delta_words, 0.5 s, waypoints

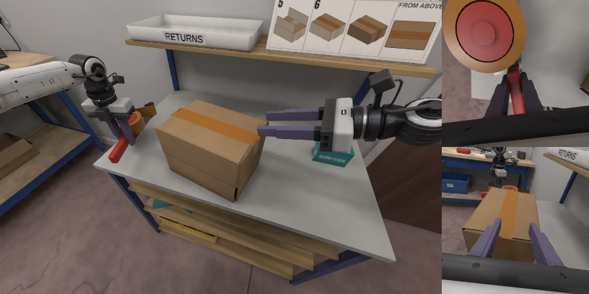R 114 258 333, -83 34 44, 47 0 89, 56. L -341 428 447, 0 100 0, 100 0 -4, 22. Base. Head 3 46. Camera 1294, 0 72 70, 100 0 0

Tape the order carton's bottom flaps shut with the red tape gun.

R left 2 up 1 tipaway 0 L left 3 up 1 near 1 tipaway 1 close 21 B500500462
